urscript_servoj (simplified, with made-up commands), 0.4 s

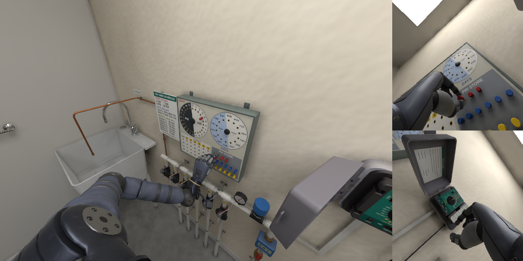R joints -49 29 11 133 43 23 -37, 385 -310 1082, 94 -13 -32, 35 32 88, 11, tips 15 28 125, 16 64 125, 6 44 75, -10 40 66, -21 39 60. L joints 29 56 -69 96 86 76 -39, 573 294 1093, 100 -1 0, 0 -1 -100, 1, tips 16 -35 124, 16 -57 125, 7 -43 71, -9 -40 63, -21 -39 56. Torso joints 815. Base. Head 38 30. Camera 121 56 1550, 68 53 -51, 62 -78 0
right: servoj([-0.8622, 0.4982, 0.1904, 2.3169, 0.7450, 0.4090, -0.6458])
right: rq_move(226)
right: set_thumb([0.015, 0.028, 0.125])
right: set_index([0.016, 0.064, 0.125])
right: set_middle([0.006, 0.044, 0.075])
right: set_ring([-0.010, 0.040, 0.066])
right: set_little([-0.021, 0.039, 0.060])
left: servoj([0.4975, 0.9709, -1.2129, 1.6839, 1.5086, 1.3254, -0.6794])
left: rq_move(253)
left: set_thumb([0.016, -0.035, 0.124])
left: set_index([0.016, -0.057, 0.125])
left: set_middle([0.007, -0.043, 0.071])
left: set_ring([-0.009, -0.040, 0.063])
left: set_little([-0.021, -0.039, 0.056])
set_torso([0.815])
set_base([0.000, 0.000, 0.0000])
set_head([0.6682, 0.5309])

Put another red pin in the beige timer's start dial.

right: rq_move(227)
right: set_thumb([0.016, 0.029, 0.124])
right: set_index([0.015, 0.065, 0.125])
right: set_ring([-0.010, 0.040, 0.067])
right: set_little([-0.021, 0.040, 0.059])
left: servoj([0.4411, 1.1214, -1.1854, 1.8404, 1.5333, 1.3518, -0.6871])
left: rq_move(255)
left: set_thumb([0.016, -0.044, 0.120])
left: set_index([0.018, -0.046, 0.121])
left: set_middle([0.007, -0.043, 0.067])
left: set_ring([-0.009, -0.040, 0.059])
left: set_little([-0.021, -0.039, 0.054])
set_base([0.000, 0.000, 0.0002])
